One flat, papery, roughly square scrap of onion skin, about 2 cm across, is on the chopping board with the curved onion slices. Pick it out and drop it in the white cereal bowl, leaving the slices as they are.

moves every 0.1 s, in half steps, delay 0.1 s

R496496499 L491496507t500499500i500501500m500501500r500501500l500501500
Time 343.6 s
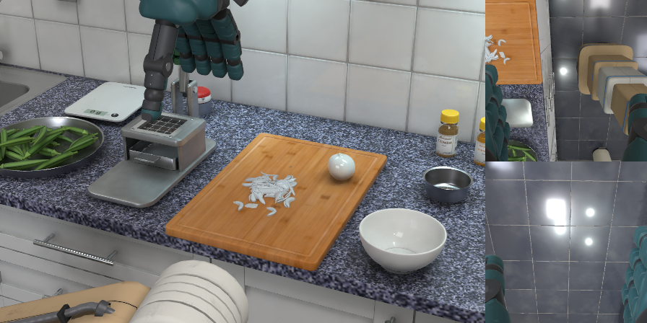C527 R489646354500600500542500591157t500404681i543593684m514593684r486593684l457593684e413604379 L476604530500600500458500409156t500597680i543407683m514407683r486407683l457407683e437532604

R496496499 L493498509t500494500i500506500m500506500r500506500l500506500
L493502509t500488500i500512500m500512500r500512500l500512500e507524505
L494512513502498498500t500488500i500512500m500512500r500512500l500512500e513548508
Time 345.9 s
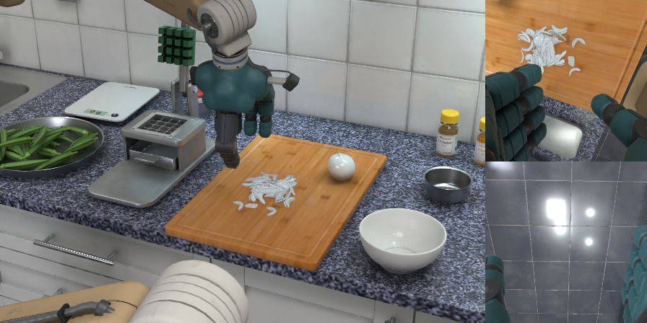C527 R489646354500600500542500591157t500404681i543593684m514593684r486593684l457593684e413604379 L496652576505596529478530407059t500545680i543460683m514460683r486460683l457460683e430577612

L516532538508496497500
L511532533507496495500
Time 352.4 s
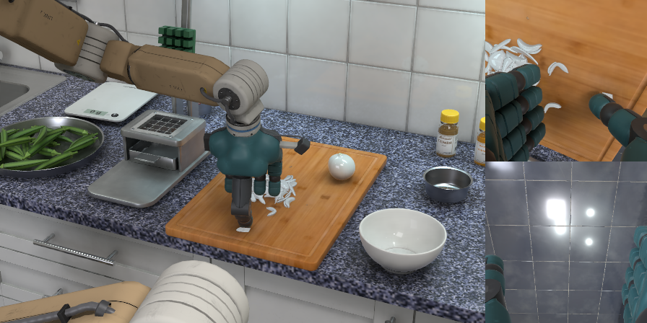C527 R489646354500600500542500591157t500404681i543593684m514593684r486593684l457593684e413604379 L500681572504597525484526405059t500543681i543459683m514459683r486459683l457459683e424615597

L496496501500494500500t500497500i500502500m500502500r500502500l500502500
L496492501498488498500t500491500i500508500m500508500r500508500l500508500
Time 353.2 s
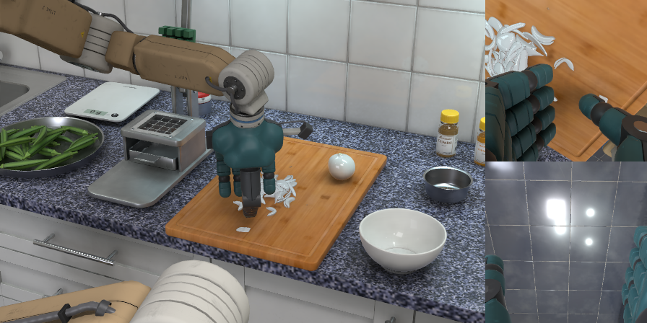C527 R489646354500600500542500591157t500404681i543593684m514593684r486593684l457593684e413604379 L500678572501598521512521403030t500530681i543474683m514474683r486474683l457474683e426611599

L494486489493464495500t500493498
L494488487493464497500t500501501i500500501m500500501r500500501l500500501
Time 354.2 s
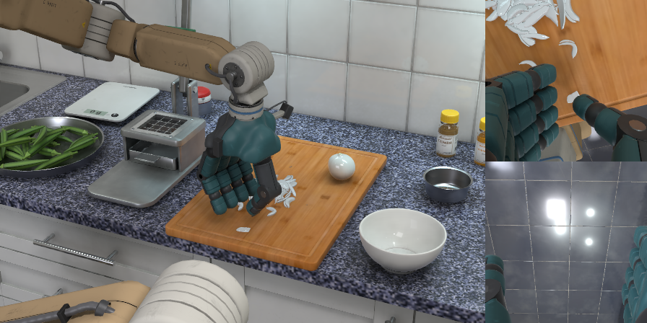C527 R489646354500600500542500591157t500404681i543593684m514593684r486593684l457593684e413604379 L499676564498600507573506432020t500523680i543478684m514478684r486478684l457478684e427607602

L493510493493466495500
L495510497493468497500
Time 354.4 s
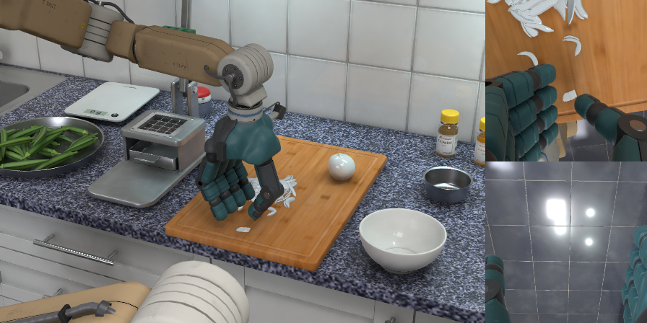C527 R489646354500600500542500591157t500404681i543593684m514593684r486593684l457593684e413604379 L498678563499600504582503443021t500525680i543477684m514477684r486477684l457477684e426607602

L496506499495476497500
L496502499498486498500
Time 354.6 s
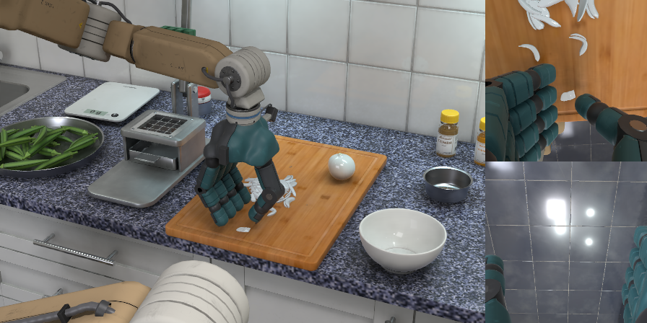C527 R489646354500600500542500591157t500404681i543593684m514593684r486593684l457593684e413604379 L498679562500600501589501454022t500525680i543477684m514477684r486477684l457477684e425607602

L498498498498494498500
hold
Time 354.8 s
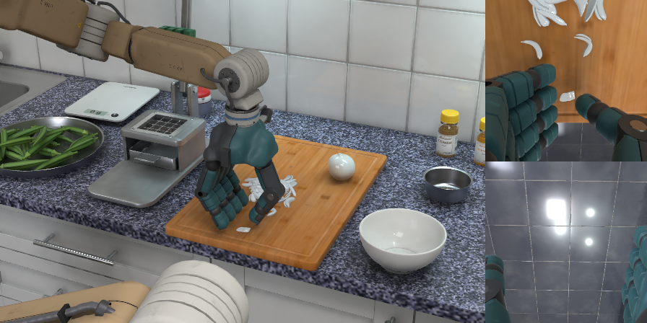C527 R489646354500600500542500591157t500404681i543593684m514593684r486593684l457593684e413604379 L498680562500600500591500459022t500526680i543477684m514477684r486477684l457477684e424607603

hold
hold
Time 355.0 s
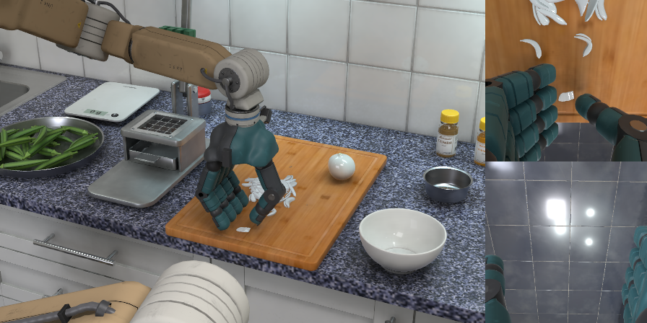C527 R489646354500600500542500591157t500404681i543593684m514593684r486593684l457593684e413604379 L498680562501600500592499460022t500526680i543477684m514477684r486477684l457477684e424607603

L496498501t500495500i500505500m500505500r500505500l500505500
L496502501t500495498i500503499m500503499r500503499l500503499
L496504501t500498500i500503500m500503500r500503500l500503500
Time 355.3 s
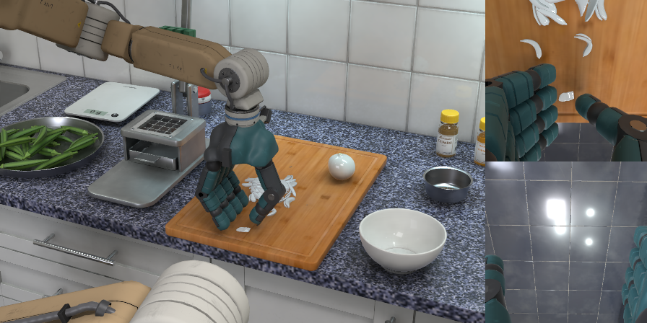C527 R489646354500600500542500591157t500404681i543593684m514593684r486593684l457593684e413604379 L498680562501600500592499460021t500525680i543478684m514478684r486478684l457478684e424607603

L496504501t500496499i500502499m500502499r500502499l500502499
L496504501t500490497i500505499m500505499r500505499l500505499
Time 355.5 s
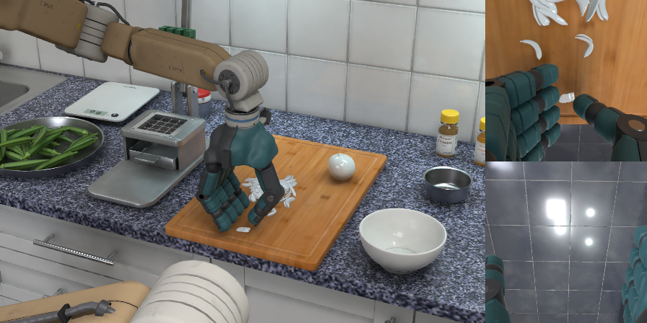C527 R489646354500600500542500591157t500404681i543593684m514593684r486593684l457593684e413604379 L498681562501600500592499460016t500523680i543481683m514481683r486481683l457481683e424607603

L496504501t500499500i500501500m500501500r500501500l500501500
L496504501500498500500t500495498i500503499m500503499r500503499l500503499
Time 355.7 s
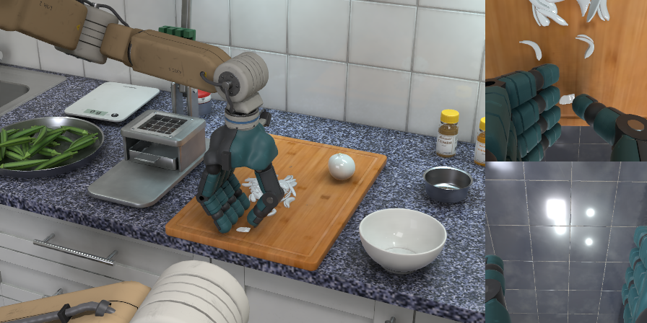C527 R489646354500600500542500591157t500404681i543593684m514593684r486593684l457593684e413604379 L498682562501600500592499460012t500520679i543482683m514482683r486482683l457482683e424608602

L496504501t500503502i500499501m500499501r500499501l500499501
L496502499
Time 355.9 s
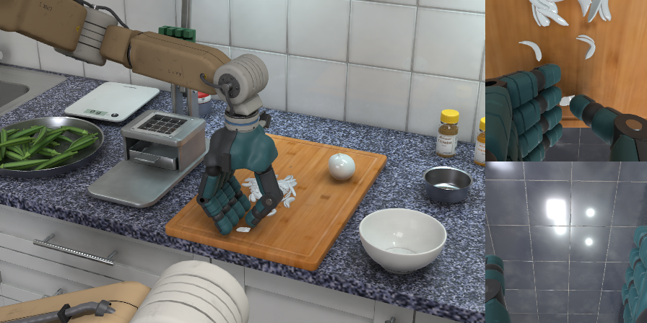C527 R489646354500600500542500591157t500404681i543593684m514593684r486593684l457593684e413604379 L498683562500600499592499460009t500518679i543483683m514483683r486483683l457483683e423609602

L498500498
L498500500
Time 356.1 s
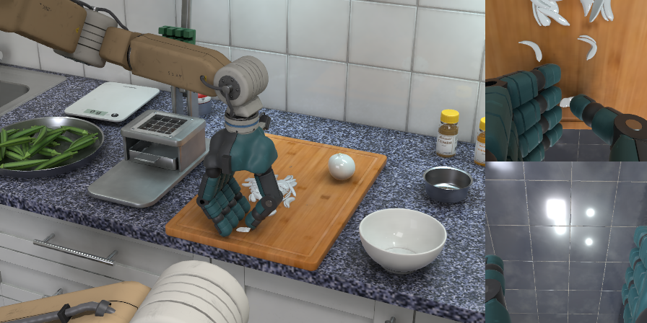C527 R489646354500600500542500591157t500404681i543593684m514593684r486593684l457593684e413604379 L498684562500600499592499461010t500519680i543483683m514483683r486483683l457483683e423610601

L496502501
L496496499
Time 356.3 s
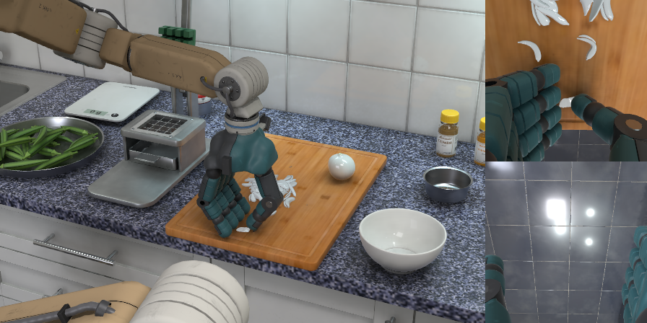C527 R489646354500600500542500591157t500404681i543593684m514593684r486593684l457593684e413604379 L498684562500600499592499461012t500520680i543482684m514482684r486482684l457482684e423610601

hold
L498496500
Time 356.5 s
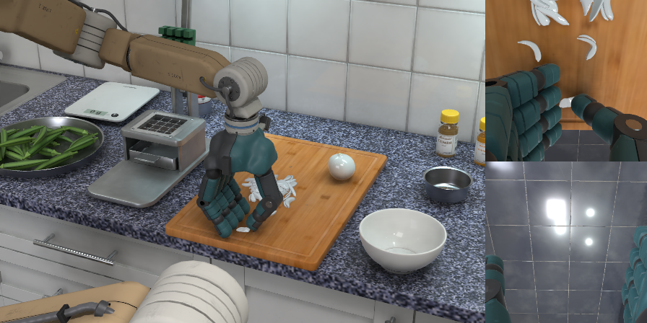C527 R489646354500600500542500591157t500404681i543593684m514593684r486593684l457593684e413604379 L498684562501600499592499461012t500520680i543482684m514482684r486482684l457482684e423610601

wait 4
L496498501
L496502501
L496504501
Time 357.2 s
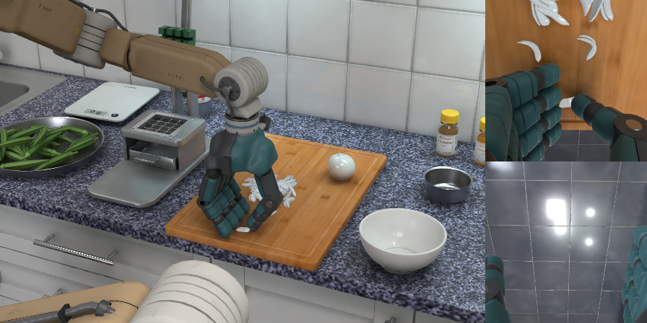C527 R489646354500600500542500591157t500404681i543593684m514593684r486593684l457593684e413604379 L498684562501600499592499461012t500520680i543482684m514482684r486482684l457482684e423610601

Lt500501500
hold
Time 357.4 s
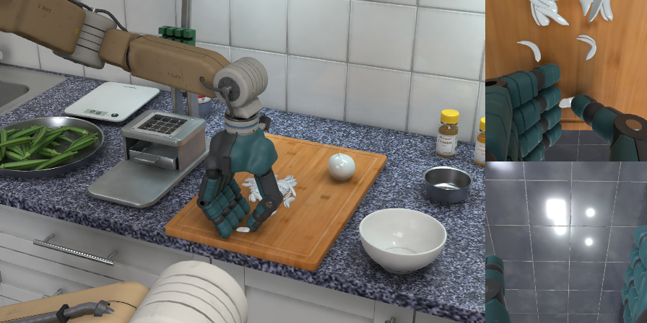C527 R489646354500600500542500591157t500404681i543593684m514593684r486593684l457593684e413604379 L498684562501600499592499461012t500520680i543482684m514482684r486482684l457482684e423610601

hold
Ll500500499
Lr500500499
hold
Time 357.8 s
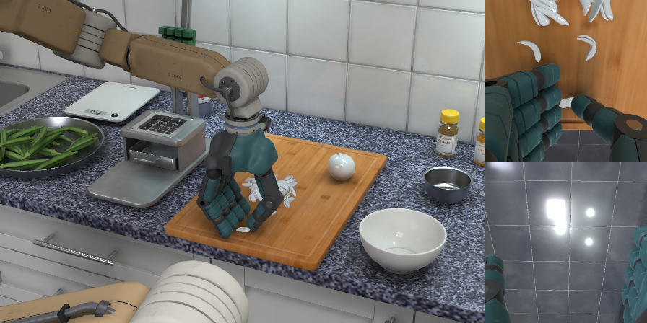C527 R489646354500600500542500591157t500404681i543593684m514593684r486593684l457593684e413604379 L498684562501600499592499461012t500520680i543482684m514482684r486482684l457482684e423610601

hold
Lt500498501i500504500m500504500r500504500l500504500
Lt500496501i500505500m500505500r500505500l500505500
Li500505500m500505500r500505500l500505500
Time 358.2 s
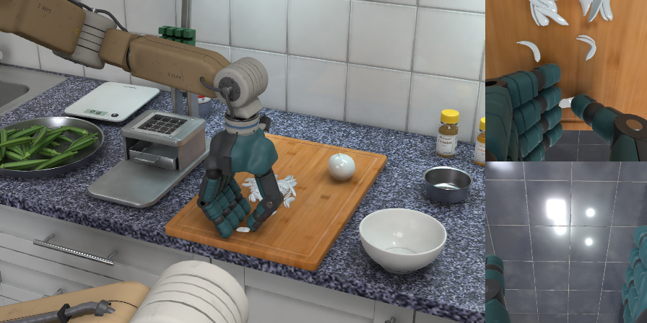C527 R489646354500600500542500591157t500404681i543593684m514593684r486593684l457593684e413604379 L498684562501600499592499461010t500520680i543484684m514484684r486484684l457484684e423610601

Lt500496500i500505500m500505500r500505500l500505500
Lt500495500i500505500m500505500r500505500l500505500
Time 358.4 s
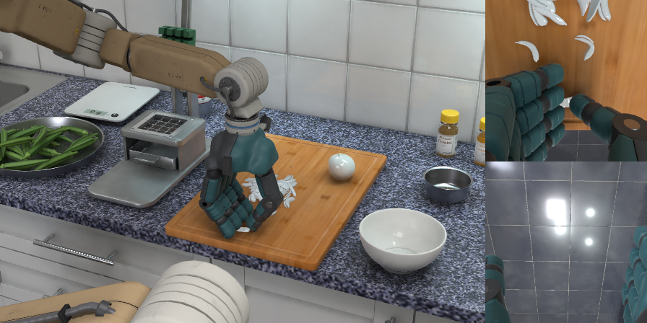C527 R489646354500600500542500591157t500404681i543593684m514593684r486593684l457593684e413604379 L498684562501600499592498461005t500518680i543487683m514487683r486487683l457487683e423610601

Lt500495500i500505500m500505500r500505500l500505500
Lt500495500
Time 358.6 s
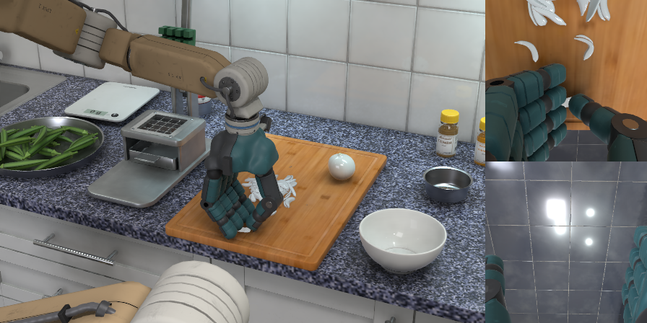C527 R489646354500600500542500591157t500404681i543593684m514593684r486593684l457593684e413604379 L498684562502600499592498461001t500517680i543490684m514490684r486490684l457490684e423610601

Lt500495500
Lt500498500
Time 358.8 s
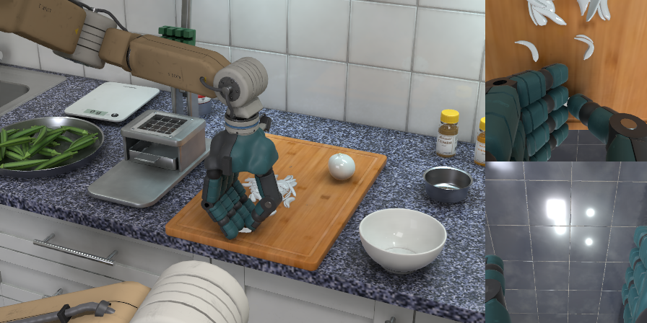C527 R489646354500600500542500591157t500404681i543593684m514593684r486593684l457593684e413604379 L498684562502600499592498461000t500515681i543492684m514492684r486492684l457492684e423610601

Lt500498499
hold
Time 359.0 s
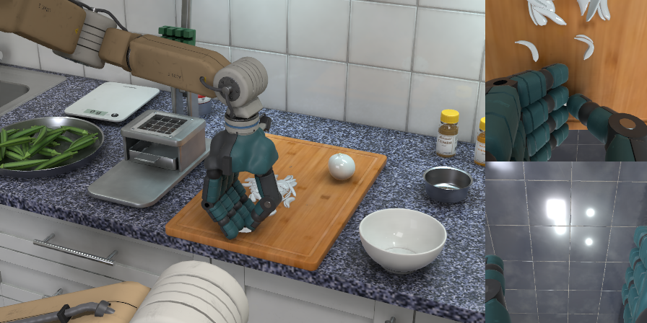C527 R489646354500600500542500591157t500404681i543593684m514593684r486593684l457593684e413604379 L498684562502600499592498461000t500514681i543492684m514492684r486492684l457492684e423610601

hold
hold
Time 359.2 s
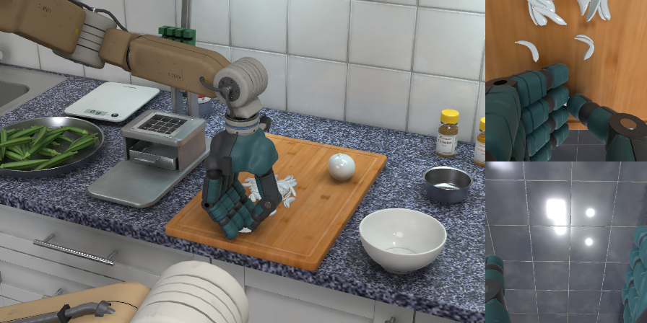C527 R489646354500600500542500591157t500404681i543593684m514593684r486593684l457593684e413604379 L498684562502600499592498461000t500514680i543492684m514492684r486492684l457492684e423610601

hold
L492500503
L492498503t500497499i500501499m500501499r500501499l500501499
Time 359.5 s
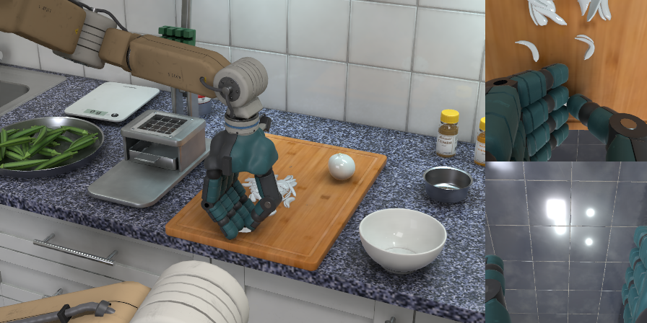C527 R489646354500600500542500591157t500404681i543593684m514593684r486593684l457593684e413604379 L498684562501600499592498461000t500515680i543492684m514492684r486492684l457492684e423610601

L494494501
L496488501
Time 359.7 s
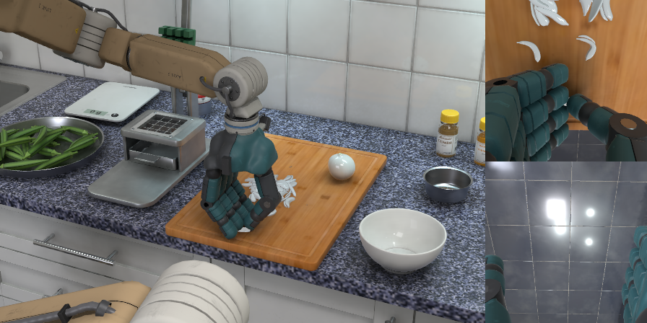C527 R489646354500600500542500591157t500404681i543593684m514593684r486593684l457593684e413604379 L498684562501600499592499461000t500515680i543492683m514492683r486492683l457492683e423610601

L498476498
L498466498
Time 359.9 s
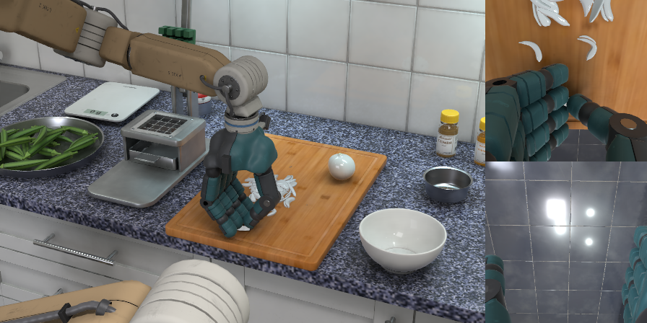C527 R489646354500600500542500591157t500404681i543593684m514593684r486593684l457593684e413604379 L498683562501600499592499461000t500515680i543492683m514492683r486492683l457492683e423609602

L496456499
L496454501
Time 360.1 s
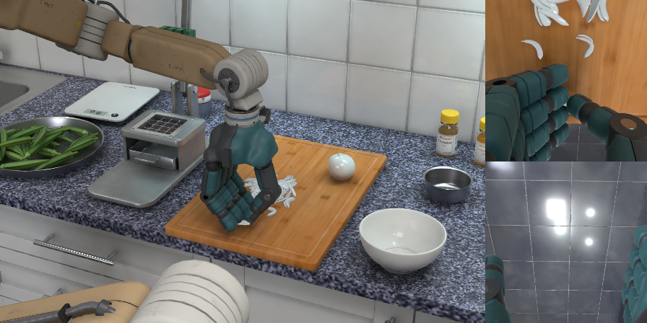C527 R489646354500600500542500591157t500404681i543593684m514593684r486593684l457593684e413604379 L498679562501600500592499461000t500515680i543492683m514492683r486492683l457492683e424607603

L496468501
hold
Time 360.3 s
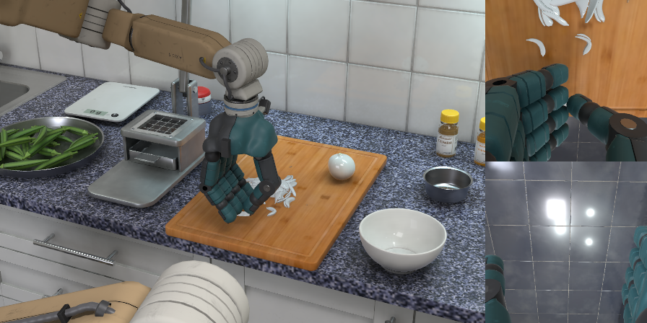C527 R489646354500600500542500591157t500404681i543593684m514593684r486593684l457593684e413604379 L498675562501600500592499461000t500515680i543492683m514492683r486492683l457492683e425602605

hold
hold
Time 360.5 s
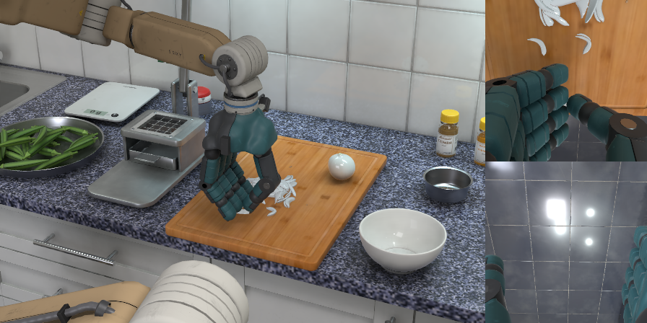C527 R489646354500600500542500591157t500404681i543593684m514593684r486593684l457593684e413604379 L498675562501600500592499461000t500515680i543492683m514492683r486492683l457492683e425601606

L502492498
L506488497500500498500
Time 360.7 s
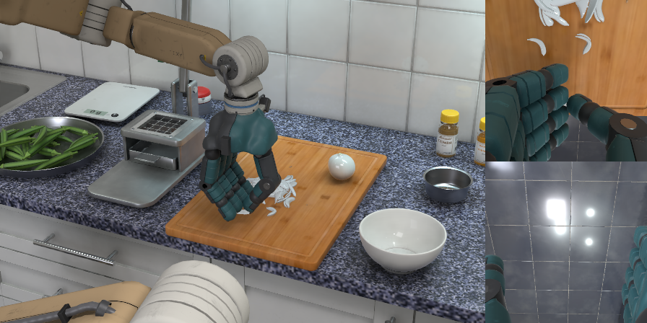C527 R489646354500600500542500591157t500404681i543593684m514593684r486593684l457593684e413604379 L498675562500600500592499461000t500515680i543492683m514492683r486492683l457492683e425601606

L511484494501500496500
L519478491501500496500
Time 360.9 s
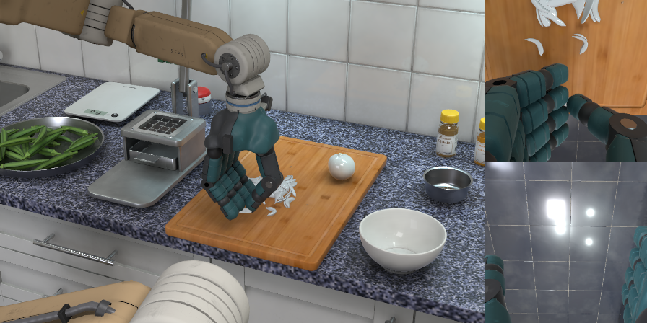C527 R489646354500600500542500591157t500404681i543593684m514593684r486593684l457593684e413604379 L499674562501600500592499461000t500515680i543492683m514492683r486492683l457492683e426601605

L530474487501500496500
L540472486501500494500
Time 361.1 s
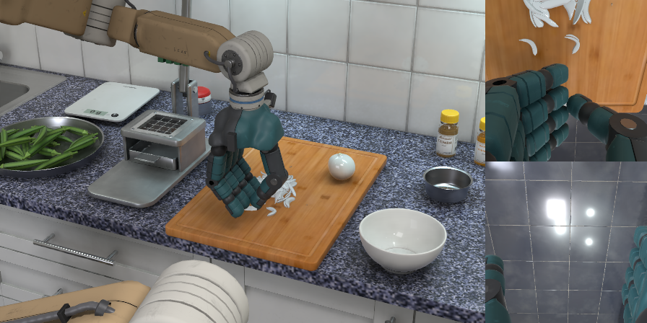C527 R489646354500600500542500591157t500404681i543593684m514593684r486593684l457593684e413604379 L502671561503600500592498461000t500515680i543492683m514492683r486492683l457492683e428601605

L552472480501500492500
L560474479501500490500
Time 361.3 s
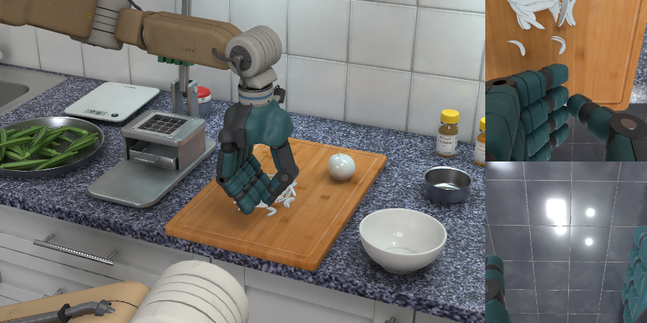C527 R489646354500600500542500591157t500404681i543593684m514593684r486593684l457593684e413604379 L507669559505600500592495461000t500515680i543492683m514492683r486492683l457492683e431602603

L567476474501500490500
L569478474501500490500
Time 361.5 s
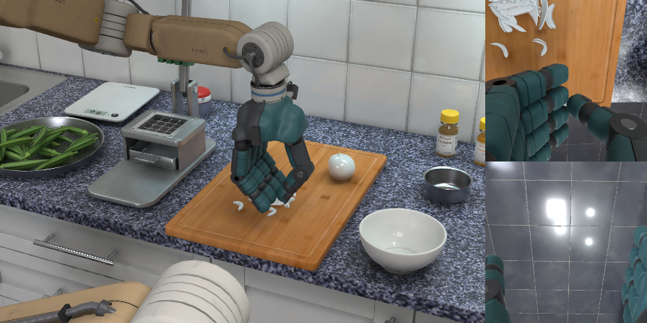C527 R489646354500600500542500591157t500404681i543593684m514593684r486593684l457593684e413604379 L515666557508600500592492461000t500515680i543492683m514492683r486492683l457492683e435604599

L569482474501500490500
L569486474501500490500
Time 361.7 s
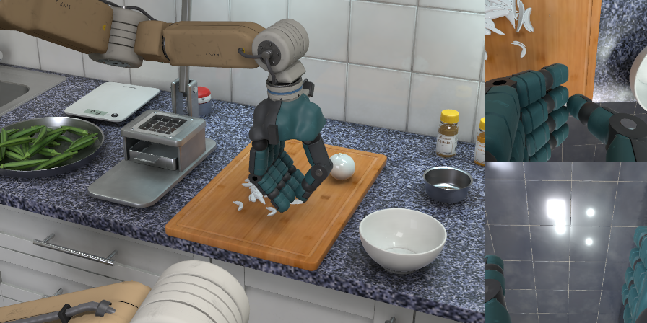C527 R489646354500600500542500591157t500404681i543593684m514593684r486593684l457593684e413604379 L523664554511599500591490461000t500515680i543492683m514492683r486492683l457492683e440607594

L571488473502500488500
L569490474502500488500
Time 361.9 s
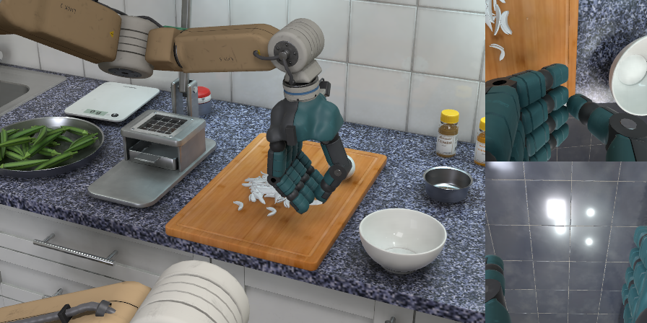C527 R489646354500600500542500591157t500404681i543593684m514593684r486593684l457593684e413604379 L531663551514599500591487461000t500515680i543492683m514492683r486492683l457492683e445610588

L571492473500500488500
L571494473500500488500
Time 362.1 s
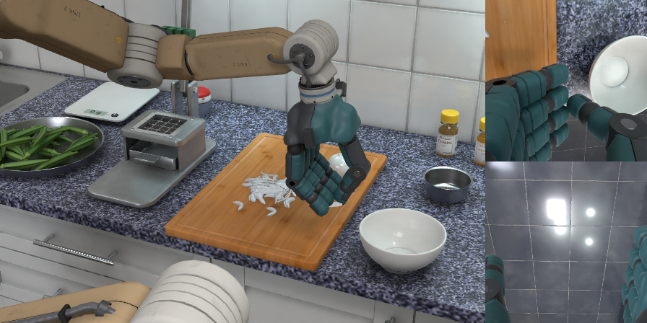C527 R489646354500600500542500591157t500404681i543593684m514593684r486593684l457593684e412604379 L539663548518598500590483460000t500515680i543492683m514492683r486492683l457492683e449612582

L569498474502500488500
L565502474502500490500
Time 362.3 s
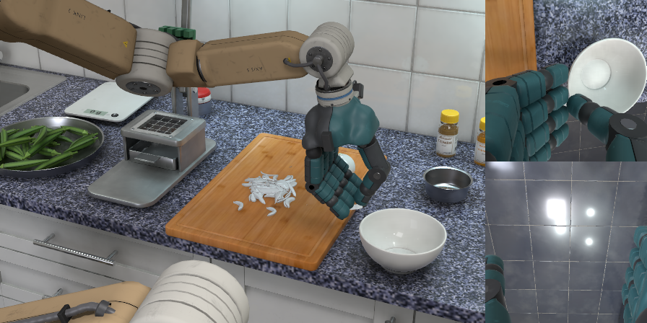C527 R489646354500600500542500591157t500404681i543593684m514593684r486593684l457593684e412604379 L547663545522598500590480460000t500515680i543492683m514492683r486492683l457492683e454613576

L559506477501500490500
L552508480501500490500
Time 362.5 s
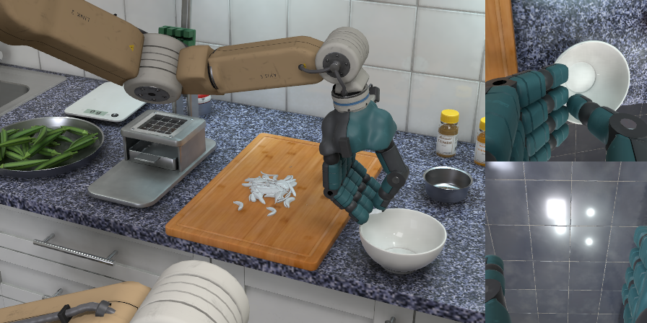C527 R489646354500600500542500591157t500404681i543593684m514593684r486593684l457593684e412604379 L555664542524597500589478460000t500515680i543492683m514492683r486492683l457492683e458613569

L542514484502500490500
L530518487
